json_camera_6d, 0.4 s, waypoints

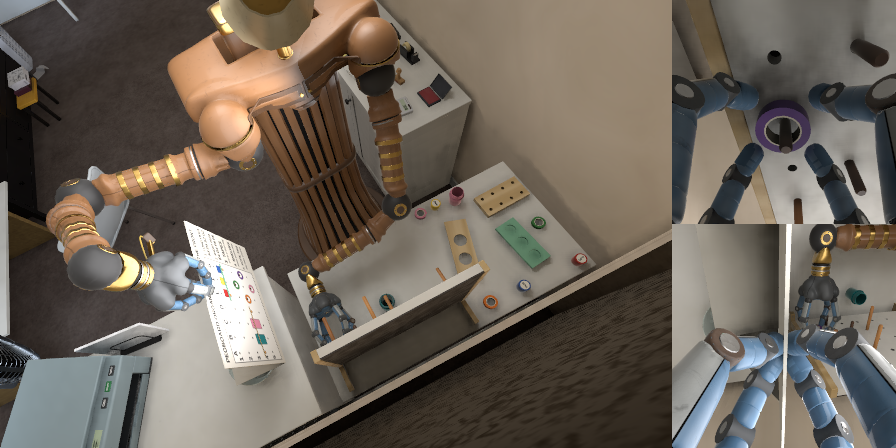R -335 161 868, 35 29 89, 89 18 -41, 3, tips 0 -11 178, 12 0 178, 1 12 178, -11 0 178. L 14 404 1176, 42 78 -47, 82 -10 57, 66, tips 0 43 179, 43 0 178, 0 -43 179, -43 0 178. Base. Camera 2141, -17 -40 -90
{"right": {"position": [-0.335, 0.161, 0.868], "rotation": [0.280, -0.939, 0.200, 0.894, 0.179, -0.411], "gripper": 0.003, "thumb": [0.000, -0.011, 0.178], "index": [0.012, 0.000, 0.178], "middle": [0.001, 0.012, 0.178], "ring": [-0.011, 0.000, 0.178]}, "left": {"position": [0.014, 0.404, 1.176], "rotation": [-0.396, 0.618, 0.679, 0.818, -0.099, 0.567], "gripper": 0.066, "thumb": [0.000, 0.043, 0.179], "index": [0.043, 0.000, 0.178], "middle": [0.000, -0.043, 0.179], "ring": [-0.043, 0.000, 0.178]}, "base": [0.000, 0.000, 0.000]}

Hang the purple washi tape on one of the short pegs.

{"right": {"position": [-0.336, 0.161, 0.867], "rotation": [0.280, -0.939, 0.200, 0.894, 0.179, -0.411], "gripper": 0.000, "thumb": [-0.001, 0.006, 0.168], "index": [-0.005, -0.010, 0.167], "middle": [-0.008, -0.007, 0.167], "ring": [0.009, 0.004, 0.166]}, "left": {"position": [0.005, 0.374, 1.190], "rotation": [-0.396, 0.618, 0.679, 0.818, -0.099, 0.567], "gripper": 0.066, "thumb": [0.000, 0.042, 0.179], "index": [0.043, 0.000, 0.178], "middle": [0.000, -0.042, 0.179], "ring": [-0.044, 0.000, 0.179]}, "base": [0.000, 0.000, 0.000]}
